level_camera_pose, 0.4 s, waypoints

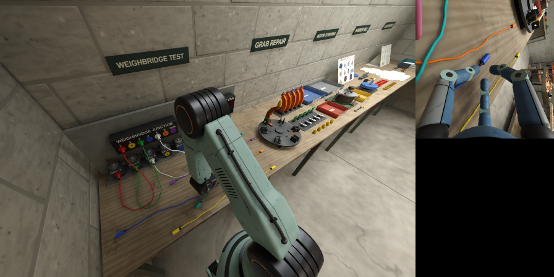R 130 676 421, 63 58 52, 77 -40 -49, 22, tips 0 -19 147, 16 9 147, -17 10 146. Base. Camera 1567, 0 69 72, 100 0 0
R533669355563558552577460451022t500500500i500500500m500500500 B500500500

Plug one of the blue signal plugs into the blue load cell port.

R537673361562558552578460452021i499499500m500499500
